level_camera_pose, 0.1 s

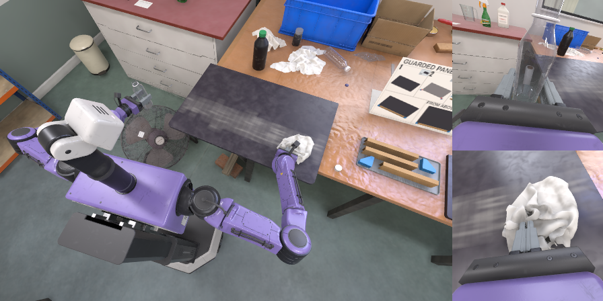R 280 968 472, 33 67 66, 89 0 -45, 3. L -468 860 769, 55 14 83, 83 0 -55, 50. Base. Camera 1823, -3 90 44, 100 4 0
R570742368533567566589500455003 L383715442555514583583500445050 B500500500

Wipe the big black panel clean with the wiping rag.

R549743378520569569596501472000 L383715442555514583583500445044
